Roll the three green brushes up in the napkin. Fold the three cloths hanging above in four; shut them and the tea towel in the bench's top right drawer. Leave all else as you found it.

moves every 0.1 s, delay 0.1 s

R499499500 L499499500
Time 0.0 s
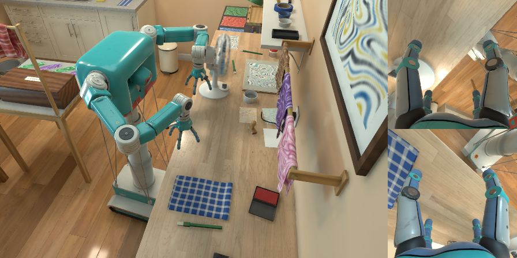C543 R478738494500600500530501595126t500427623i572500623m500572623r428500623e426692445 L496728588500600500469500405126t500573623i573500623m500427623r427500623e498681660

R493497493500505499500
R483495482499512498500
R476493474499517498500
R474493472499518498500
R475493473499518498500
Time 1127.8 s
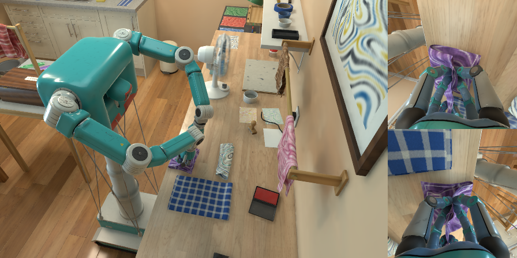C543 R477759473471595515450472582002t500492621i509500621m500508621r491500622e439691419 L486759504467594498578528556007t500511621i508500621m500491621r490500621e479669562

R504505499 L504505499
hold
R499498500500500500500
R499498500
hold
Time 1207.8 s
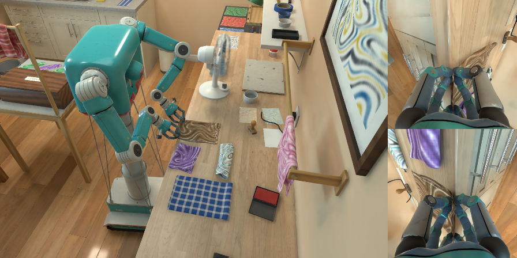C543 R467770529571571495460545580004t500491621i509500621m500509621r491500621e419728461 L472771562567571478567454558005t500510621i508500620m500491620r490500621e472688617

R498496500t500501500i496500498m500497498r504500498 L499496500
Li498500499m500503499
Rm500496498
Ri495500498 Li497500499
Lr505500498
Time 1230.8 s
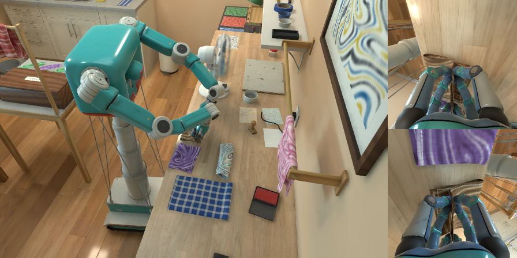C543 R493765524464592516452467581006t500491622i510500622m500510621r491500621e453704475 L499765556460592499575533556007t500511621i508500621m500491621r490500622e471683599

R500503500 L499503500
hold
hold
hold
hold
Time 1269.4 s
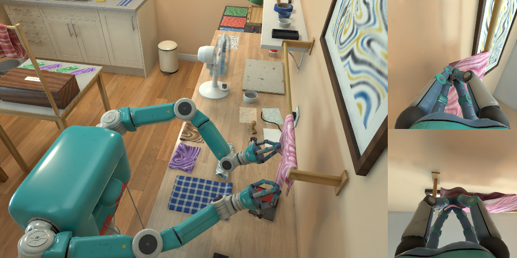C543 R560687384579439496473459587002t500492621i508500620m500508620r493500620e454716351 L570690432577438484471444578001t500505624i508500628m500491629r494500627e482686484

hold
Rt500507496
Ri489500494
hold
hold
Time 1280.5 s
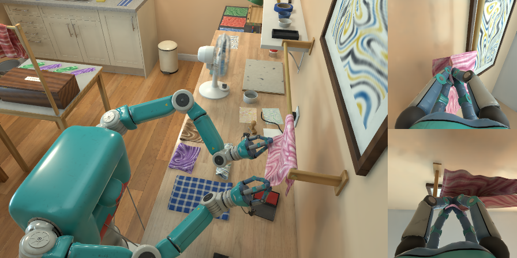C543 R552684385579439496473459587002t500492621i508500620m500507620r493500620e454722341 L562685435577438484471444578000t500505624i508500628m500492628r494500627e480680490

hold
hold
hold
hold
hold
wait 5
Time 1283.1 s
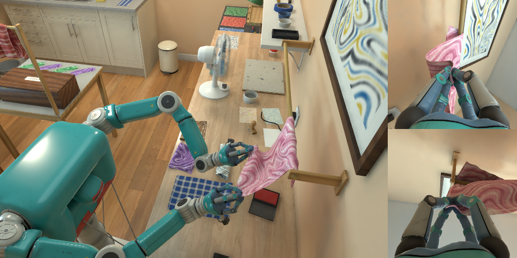C543 R528684375579439489481459589002t500492621i508500620m500508620r493500620e427722341 L543685424575438477478444580000t500505624i508500628m500492628r494500627e466680486

hold
hold
B500500500
hold
hold
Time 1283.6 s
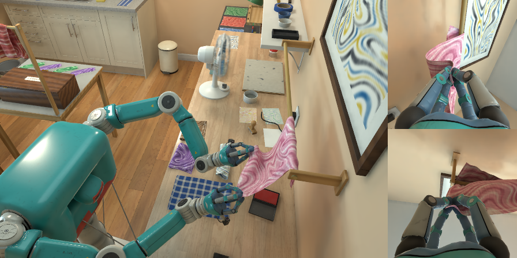C543 R528684375579439489481459589002t500492621i508500620m500508620r493500620e427722341 L543685424575438477478444580000t500505624i508500628m500492628r494500627e466680486

hold
R499498501 L499498500
R499494501e499498502 L499495500e501505507
R498488501e498494503 L499489500e502507513
R498482501e498489503 L499482502e502504514
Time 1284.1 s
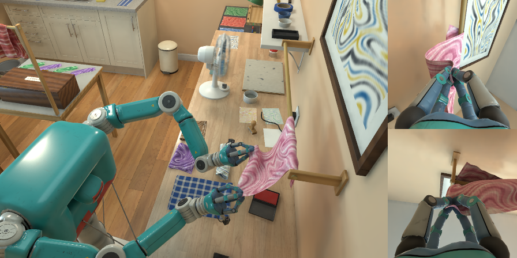C543 R529683375579439489481459589003t500492621i508500620m500508621r493500620e427722341 L543684424576438477478444580000t500505624i508500628m500492628r494500627e466680487

R498477501e498484503 L498477501e501500513
R499474499e499481503 L498474500e500497512
R499473500e499480502 L499473501e500494509
R499476500e499481502 L499476501e500493507
R499478501e499481502 L499478500e500492505
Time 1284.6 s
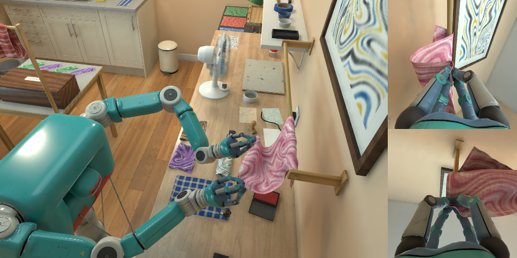C543 R528671376579439489481459589003t500492621i508500620m500508621r493500620e426713343 L543672424575438478478444580000t500505624i508500628m500492628r494500627e467680494

R499480500e499482501 L499479500e500491504
R498481500e499483501 L499480500e500492503
R498480500e499482501 L499480501e500491503
R499477500e499480502 L498478500e500490503
R499477500e499480502 L498478500e499490503
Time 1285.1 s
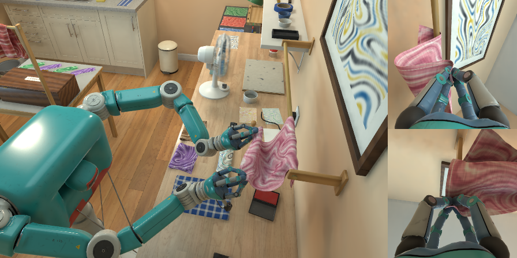C543 R528660376579439489481459589003t500492621i508500620m500508621r493500620e425703344 L543661424575438478478444580000t500505624i508500628m500492628r494500627e466675496

R499476500e499479501 L498477500e499490503
R499476500e500479501 L499476500e499490503
R498478501e499481501 L499479500e499492502
R498478501e499481501 L499478501e499492502
R499477500e499480501 L499477501e499492502
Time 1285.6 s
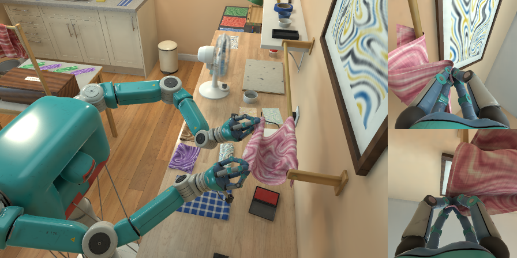C543 R528649376579439489481459589003t500492621i508500620m500508621r493500620e425692344 L543650424575438478478444580000t500505624i508500628m500492628r494500627e466670497

R499478500e499481501 L498478500e499494502
R499481501e499482501 L499480500e498497501
R499484501e499484502 L499484500e498500500
R498489500e498489502 L499490500e497505500
R498495500e499496501 L499495501e497509500
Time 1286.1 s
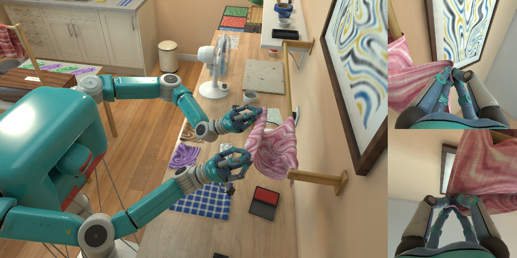C543 R529639376579439489481459589003t500492621i508500620m500508621r493500620e425682345 L543640424575438478478444580000t500505624i508500628m500492628r494500627e465667498

hold
hold
hold
hold
hold
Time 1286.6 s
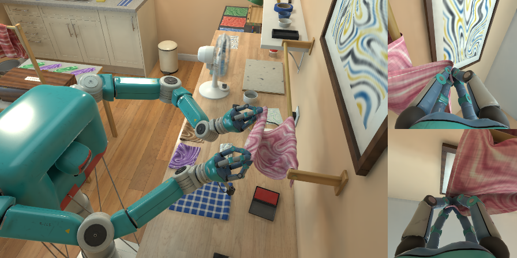C543 R528639376579439489481459589003t500492621i508500620m500508621r493500620e425681345 L543640424575438478478444580000t500505624i508500628m500492628r494500627e465669498

hold
R490501501502500503500 L487501501502500504500
R480503501505499505500 L476503502503501508500
R474504501506499506500 L470504503503501509500
R474503501505499506500 L471504503503501509500
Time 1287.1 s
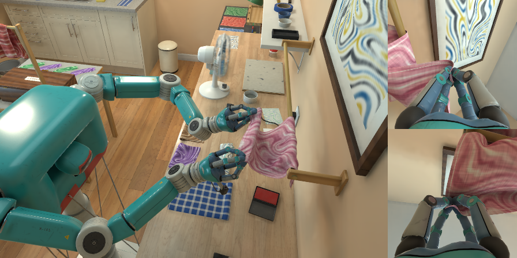C543 R523640376582444487482454587003t500492621i508500620m500508621r493500620e423686343 L537642424580445475483441579000t500505624i508500628m500492628r494500627e464669502

R476504501505499506500 L473505503504501510500
R477504500505499506500 L474506502504501510500
R476504501505499507500 L472505502503501509500
R476504502505499506500 L472504503503501509500
R476504502506499506500 L472505503504501509500e496490511
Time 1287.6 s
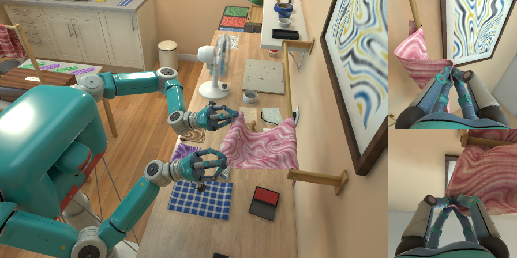C543 R511644376589456484487444582002t500492621i508500620m500508621r493500620e416698341 L523646426587461471496434575000t500505624i508500628m500493628r494500627e460667511

R476505501506500506500 L472506503504501509500e496489511
R476504501505500506500 L473505502503501510500
R477504501505499506500 L473505502503501510500
R478505500506499507500 L473505501504501509500
R481505498506499507500 L475505499503500510500
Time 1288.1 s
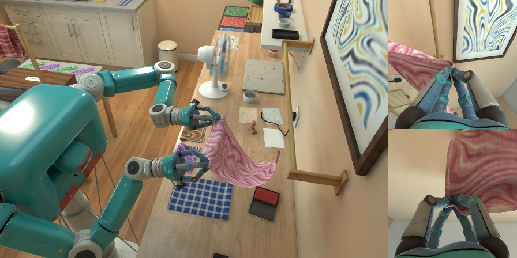C543 R499648377593469482493435576002t500492621i507500620m500508621r493500620e411705342 L509650427592479467509429570000t500505624i507500628m500493628r494500627e458662517

R485505494504496510500 L478505495501500513500
R488506489502493513500e498503484 L480506491500499515500
R491507486501491514500 L482507488500499516500
R493507485501491514500 L483507487499499517500
R493507486501491514500 L483506488499499517500
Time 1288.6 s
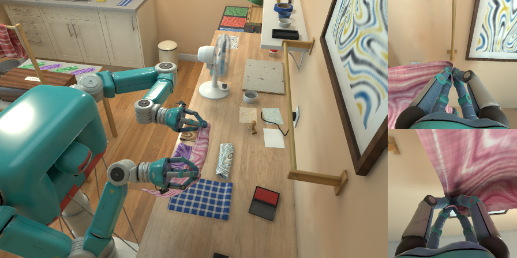C543 R493653372599491491500431572002t500492621i507500620m500508621r493500621e408708338 L498654423595504468526433569000t500505624i507500628m500493628r494500627e461661512

R493507486501491514500 L482507488499499517500
R494507486501491514500 L483507488499499516500
R494507485501491515500 L484508487500499516500
R494508485502491515500 L484508487500499517500
R494507486502491514500 L483507488499499517500
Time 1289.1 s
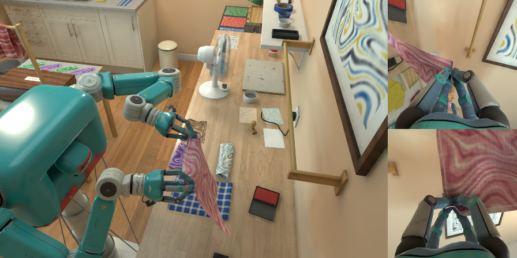C543 R489658365598517508507430571003t500492621i507500620m500508621r493500621e408705327 L489660416590532469544445571000t500505624i507500628m500493628r494500627e465660500

R494507486501490514500 L483507488499499517500e504497479
R494507487501491514500 L484507488499499516500e503493481
R496504492501495509500 L490503493500499510500e502494489
R498500498500498503500 L496500498e501498497
Le500498500
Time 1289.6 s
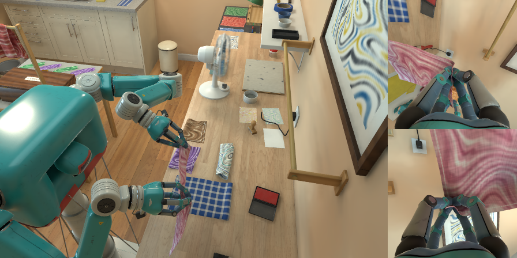C543 R487662359591537521512431571003t500492621i507500620m500508621r493500621e408701320 L482664411579553471555458572000t500505624i507500628m500493628r494500627e467658490

hold
hold
hold
hold
hold
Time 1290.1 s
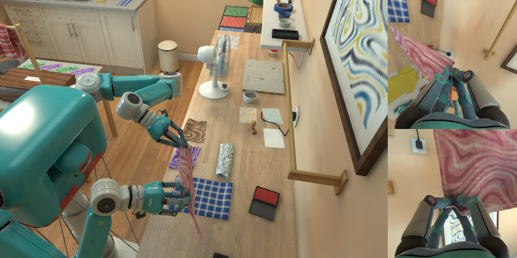C543 R487662359591537521511431571003t500492621i507500620m500508621r493500621e409701320 L483664411580553471555458572000t500505624i507500628m500493628r494500627e467657490

hold
hold
R499499500
hold
hold
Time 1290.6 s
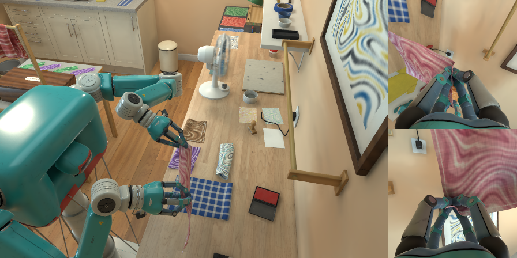C543 R487662359591537521511431571003t500492621i507500620m500508621r493500621e408701320 L483664411580553471555458572000t500505624i507500628m500493628r494500627e467657490

hold
hold
hold
hold
hold
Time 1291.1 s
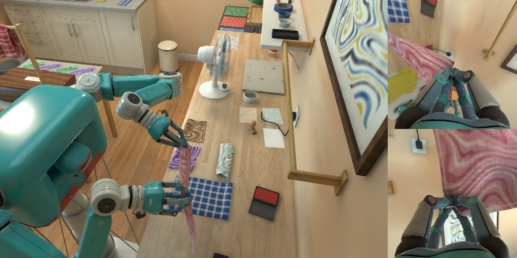C543 R487662359591537521511431571003t500492621i507500620m500508621r493500621e408701320 L483664411580553471555458572000t500505624i507500628m500493628r494500627e467658490

hold
hold
hold
hold
hold
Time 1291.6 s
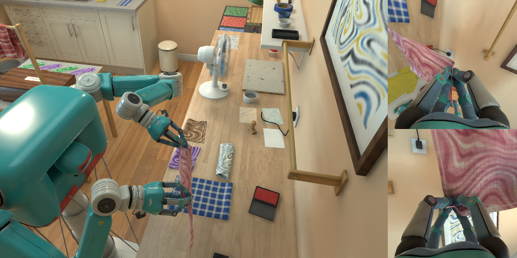C543 R487662359591537521511431571003t500492621i507500620m500508621r493500621e408701320 L483664411580553471555458572000t500505624i507500628m500493628r494500627e467658490

hold
hold
hold
hold
hold
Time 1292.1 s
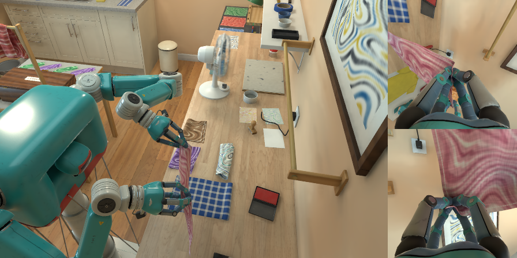C543 R487662359591537521511431571003t500492621i507500620m500508621r493500621e408701320 L483664411580553471555458572000t500505624i507500628m500493628r494500627e467657490

hold
hold
hold
hold
hold
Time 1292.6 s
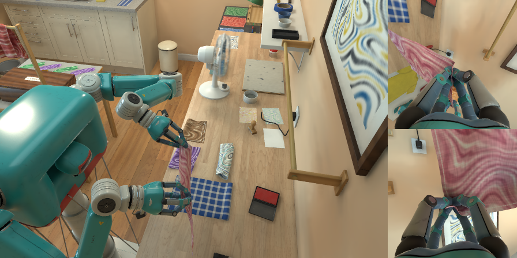C543 R487662359591537521511431571003t500492621i507500620m500508621r493500621e408701320 L483664411580553471555458572000t500505624i507500628m500493628r494500627e467657490

hold
hold
hold
hold
hold
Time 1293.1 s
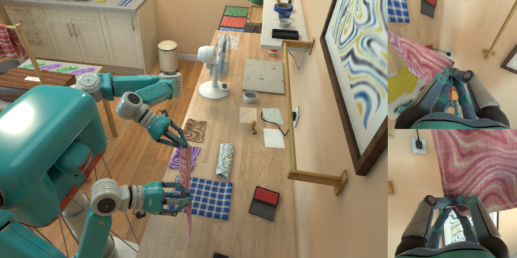C543 R487662359591537521511431571003t500492621i507500620m500508621r493500621e408701320 L483664411580553471555458572000t500505624i507500628m500493628r494500627e467657490

hold
hold
hold
hold
hold
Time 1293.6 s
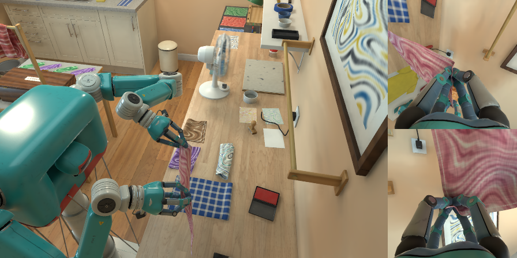C543 R487662359591537521511431571003t500492621i507500620m500508621r493500621e408701320 L483664411580553471555458572000t500505624i507500628m500493628r494500627e467657490

hold
hold
hold
hold
hold
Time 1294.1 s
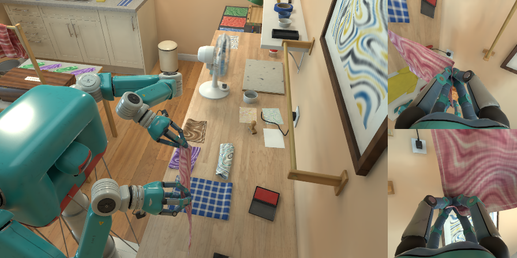C543 R487662359591537521511431571003t500492621i507500620m500508621r493500621e408701320 L483664411580553471555458572000t500505624i507500628m500493628r494500627e467657490

hold
hold
hold
hold
hold
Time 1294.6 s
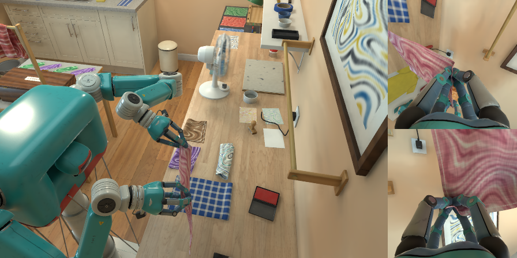C543 R487662359591537521511431571003t500492621i507500620m500508621r493500621e408701320 L483664411580553471555458572000t500505624i507500628m500493628r494500627e467657490

hold
hold
hold
hold
hold
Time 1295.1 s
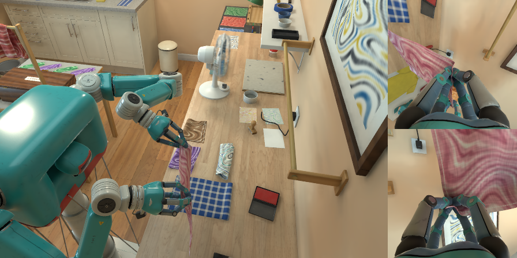C543 R487662359591537521511431571003t500492621i507500620m500508621r493500621e408701320 L483664411580553471555458572000t500505624i507500628m500493628r494500627e467657490

hold
hold
hold
hold
hold
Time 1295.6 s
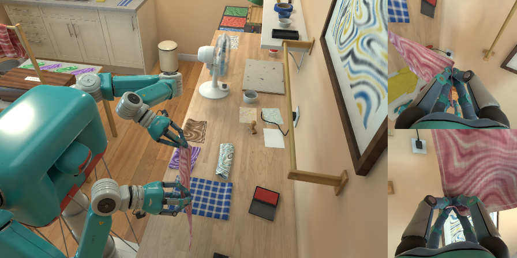C543 R487662359591537521511431571003t500492621i507500620m500508621r493500621e408701320 L483664411580553471555458572000t500505624i507500628m500493628r494500627e467657490

hold
hold
hold
hold
hold
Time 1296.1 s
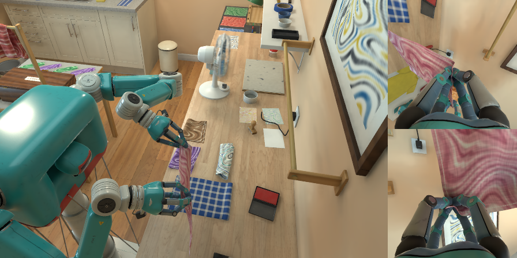C543 R487662359591537521511431571003t500492621i507500620m500508621r493500621e408701320 L483664411580553471555458572000t500505624i507500628m500493628r494500627e467657490

hold
hold
hold
hold
hold
hold
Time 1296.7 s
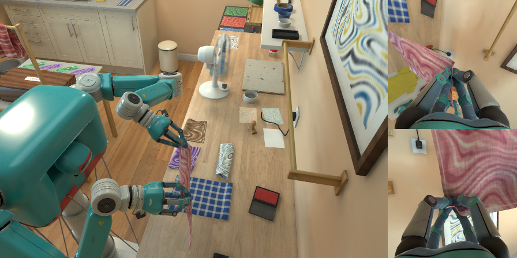C543 R487662359591537521511431571003t500492621i507500620m500508621r493500621e408701320 L483664411580553471555458572000t500505624i507500628m500493628r494500627e467657490

hold
hold
hold
hold
hold
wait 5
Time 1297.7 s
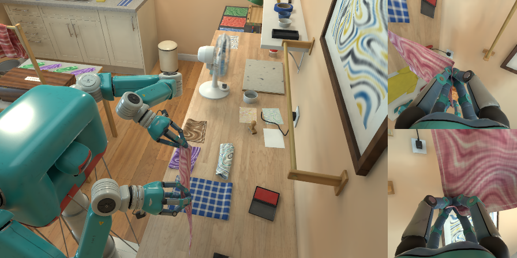C543 R487662359591537521511431571003t500492621i507500620m500508621r493500621e408701320 L483664411580553471555458572000t500505624i507500628m500493628r494500627e467657490

hold
hold
hold
hold
hold
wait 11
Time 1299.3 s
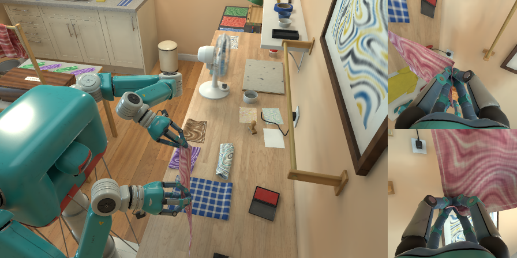C543 R487662359591537521511431571003t500492621i507500620m500508621r493500621e408701320 L483664411580553471555458572000t500505624i507500628m500493628r494500627e467657490

hold
R498502496501496506500 L492502495499500507500e501495496
R496505491501493512500e501497496 L486505491499499513500e501490489
R496506490499492512500e502490490 L484506489497496515500e501489486
R497506494497493509500e501493491 L484506490496493514500e501489486
R499506497496494507500e502492492 L484506491495492514500e501489486
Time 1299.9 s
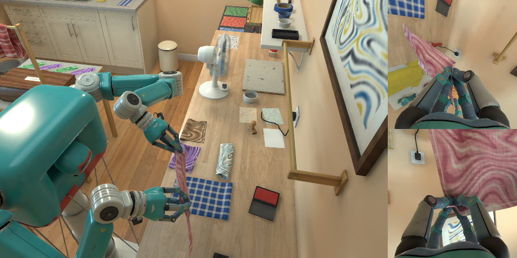C543 R486665356582549529514433573003t500492621i507500620m500508621r493500621e409699317 L477667407570565472558470576000t500505624i507500628m500493628r494500627e468654486

R499505499496494507500 L484505492494491513500e500489488
R500505498496494507500 L485504493494491513500e500490491
R500505498496494507500 L485504492495491513500e500490491
R500505498496494507500 L485505492495491514500e499490491
R499506498496494507500 L484506492494492514500e499491495
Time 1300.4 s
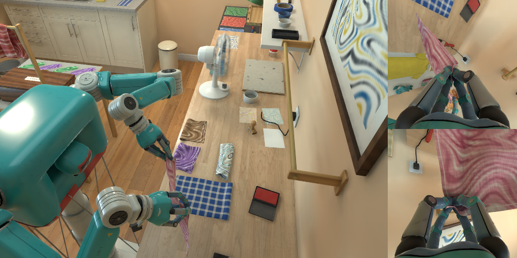C543 R486669355572561533514441579003t500492621i507500620m500508621r493500621e411694314 L469671403557578475549491587000t500505624i508500628m500493628r494500627e468648480

R500505498496494507500 L485505492494492513500e499492495
R500505499496494507500 L485504492495491513500e499490495
R500506499496494507500i490500495 L485505492494491513500e499493496
R499505498496494507500 L485505492494491513500e499494497
R499505498496494507500 L485506493495492513500e500500497
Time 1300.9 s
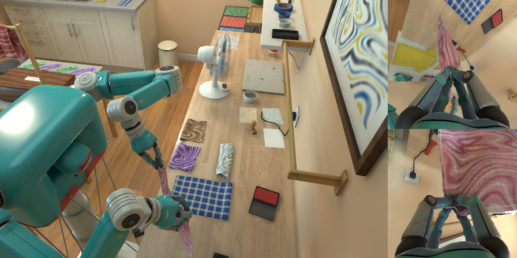C543 R486673354559573535512449585003t500492621i507500620m500508621r493500621e413690313 L461674398541588475534511593000t500504624i508500628m500493628r494500627e467643477

R500505499496494507500e503488495 L484505493495492514500
R500505499496494507500e502484491 L485505492494491514500
R500505499496494507500e503486494 L486505491494491513500
R500505501495492504500 L486506489494491511500
R499506503493489501500 L486506488494490510500
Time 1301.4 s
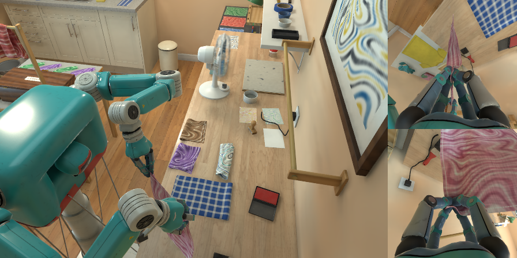C543 R486677353545582536508457590003t500492621i507500620m500508621r493500621e415683311 L453678393523593471514527595000t500504624i508500628m500493628r494500627e468646474

R499505503493487500500 L487505487494489510500
R499505503493488500500 L488505487494489510500
R499505504492488500500e502491498 L488506486494489510500
R499505505492488500500e501487494 L488506486494489509500
R500505504493488500500 L487505486494489509500
